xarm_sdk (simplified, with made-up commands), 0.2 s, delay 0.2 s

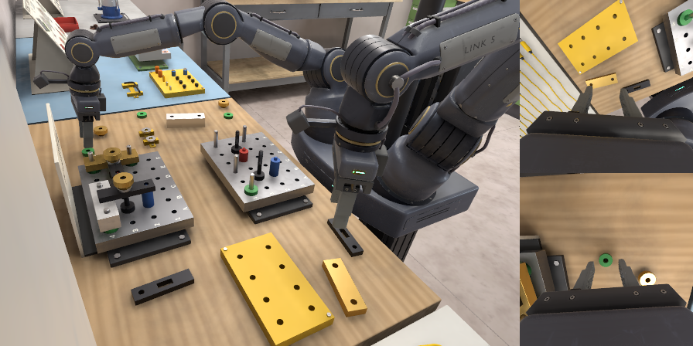R 707 -299 46, 14 1 -99, 4 -100 0, 44. L 389 280 173, 0 0 -100, -56 -83 0, 50. Base. Camera 733 600 540, -42 -70 -57, -88 46 8
right.set_servo_cartesian([707.2, -299.5, 46.0, 179.9, -8.2, 2.6])
right.set_gripper_position(342)
left.set_servo_cartesian([388.9, 280.1, 172.8, -179.8, 0.2, -34.2])
left.set_gripper_position(388)
base.move(0.0, 0.0, 0.0)

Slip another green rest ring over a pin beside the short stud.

right.set_servo_cartesian([708.3, -299.4, 37.4, 179.8, -8.7, 3.1])
left.set_servo_cartesian([388.7, 279.5, 173.2, -179.7, 0.1, -34.3])
base.move(0.3, -0.1, 0.0)
